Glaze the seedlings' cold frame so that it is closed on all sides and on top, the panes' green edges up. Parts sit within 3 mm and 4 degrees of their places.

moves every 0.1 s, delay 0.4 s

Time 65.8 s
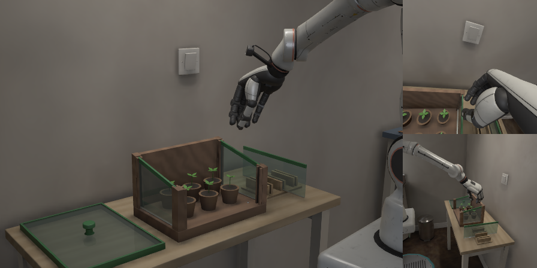C515 R530584615466594495482499598020t521546677i530588679m505587678r482588673l461591655e604487499

R521501516500521501500
R521501517501522502500
R522503518501524502500
R523506518501525502500
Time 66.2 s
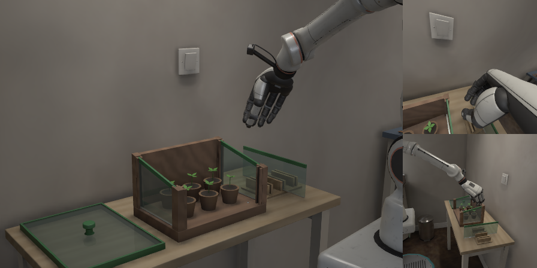C515 R539584622463593505513500599020t521546677i530588679m505587678r482588673l461591655e604487499

R523513519502527502500
R524521519502529501500
R520530517502525501500
R515536514502519501500
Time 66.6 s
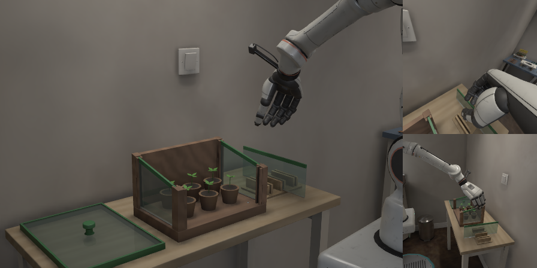C515 R551586632463591521551501586020t521546677i530588679m505587678r482588673l461591655e603488501

R510535508501512500500
R505526504
R502514501501502499500
R501505500
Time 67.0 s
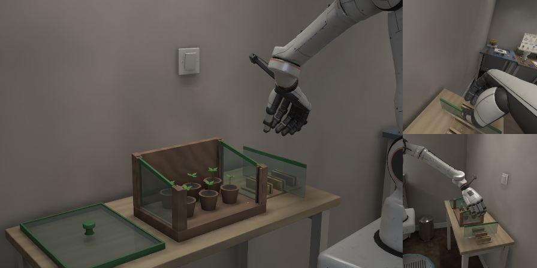C515 R558597638469589533575501566020t521546677i530588679m505587678r482588673l461591655e598491511

hold
R501499499
hold
hold
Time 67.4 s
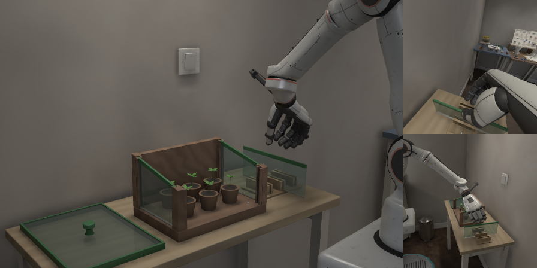C515 R560604640472589536578500562020t521546677i530588679m505587678r482588673l461591655e595493516

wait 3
R500499499
hold
hold
R500501499
R499506499
R498512499
R497518500
R496521501
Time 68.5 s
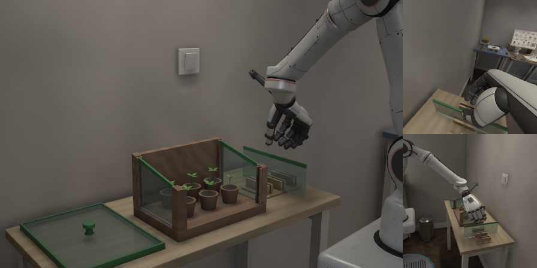C515 R560604640472589536578500562020t521546677i530588679m505587678r482588673l461591655e595493516

R497522502
R498521502t500504500i500495500m500496500r500497500l500498500
R499518501t500506500i500493500m500494500r500495500l500496500
R499512501i500492499m500494500r500495500l500496500
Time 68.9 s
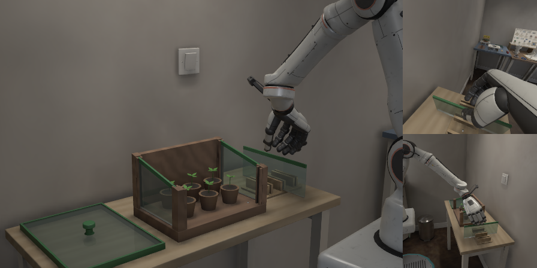C515 R558612640472589536578500562020t521546677i530588679m505587678r482588673l461591655e592495520

R500506500t500505500i500492499m500494500r500494500l500496500
Rt500505500i500493500m500494500r500494500l500496500
Rt500505500i500495500m500494500r500494500l500496500
Rt500502499i499498499m500499499r500493500l500494500
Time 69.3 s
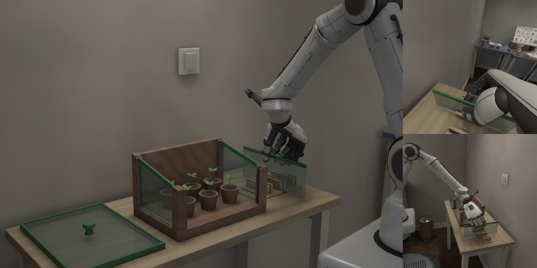C515 R557620641472589536578500562009t521551677i530581679m505582678r482584673l461587655e590498524

Rt501508497i499495497m500498498r500496499l500491500
Rt501514495i499493497m501497498
Rt502516495i499492497m501496498r501496498
Ri499492497r501497499l500499500
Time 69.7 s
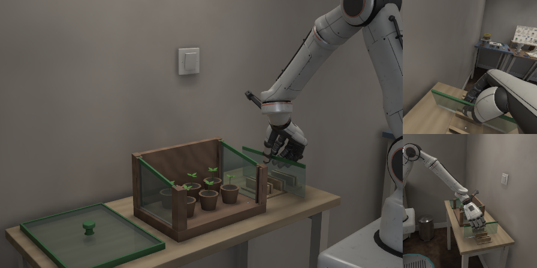C515 R558620641472589536578500562003t521553677i530577679m505578679r482577674l461582655e590498525

R500498499m500496498
R500493499t501515495
R500485499
R500476499
R501473499
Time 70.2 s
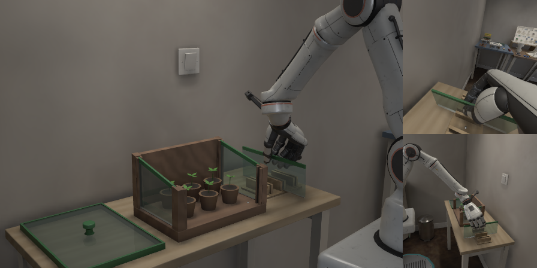C515 R558620641472589536578500563001t521554677i529576678m506577678r482577673l461576655e590498525

R501477499
R501483499
R501491499
hold
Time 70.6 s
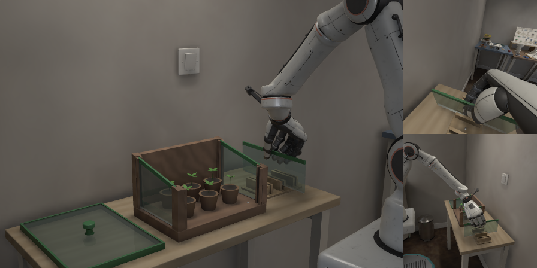C515 R557614641472589536578500562001t521554677i529576678m506577678r482577673l461576655e592495521

hold
R500490500
R501479500
R501466499
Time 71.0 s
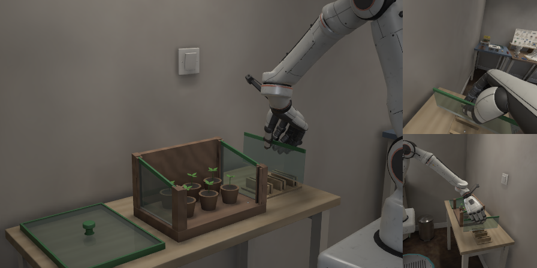C515 R557608641472589536578500562001t521555676i529577678m506577678r482576673l461575655e593494518

R501456498
R500446497
R498441495499498500500
R492444484499492500500
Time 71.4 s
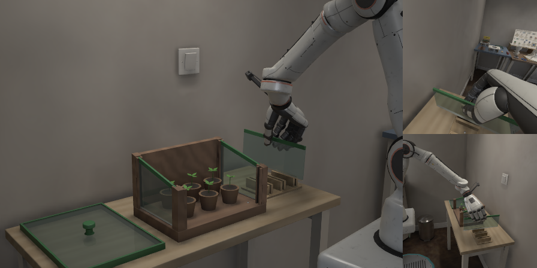C515 R557602641472589536578500562001t521555676i529577678m506577678r482576673l461575655e595493515

R486455472500484500500
R480470462501476500500
R477486456501470499500
R476497456500469499500
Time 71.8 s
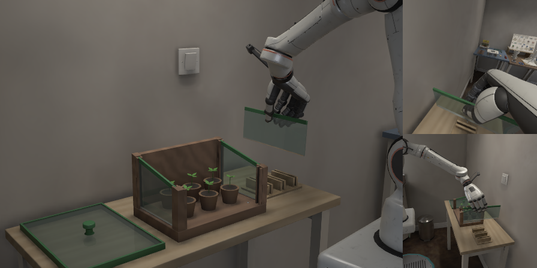C515 R557579640471589535577500564001t521555676i529577678m506577678r482576673l461575655e600489505

R476501457500470500500
R479502461500472500500
R481501465500475500500
R482500469500477500500
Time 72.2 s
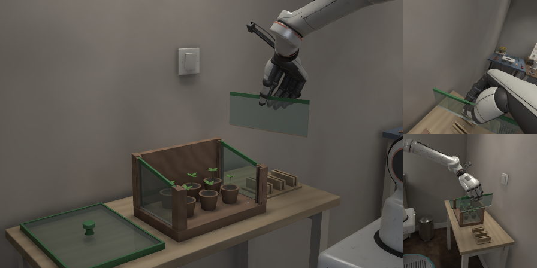C515 R545569620461590521544498590001t521555676i529577678m506577678r482576673l461575655e609486488

R483501471500479501500
R483503471499479501500i500490496m500497499r500498499l500499500
R483503471499479500500
R482504470500478500500
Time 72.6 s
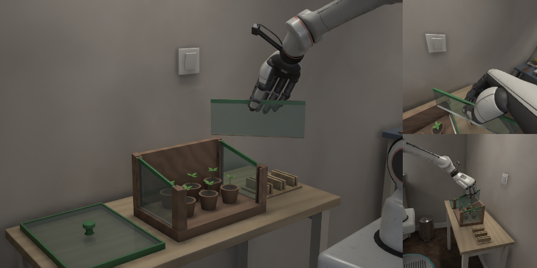C515 R537570606457590507512498599001t521555676i529577678m506577678r482576673l461575655e614486480

R481506468500477501500
R479509466500476501500
R477513463500473501500
R476516461499475501500
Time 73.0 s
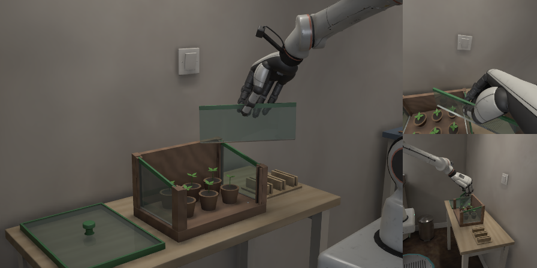C515 R529571593458590494480497598001t522555676i530577678m506577678r482575673l461575655e615486478

R477517461499481501500
R483516469499489501500
R490517481
R497514492499499500500
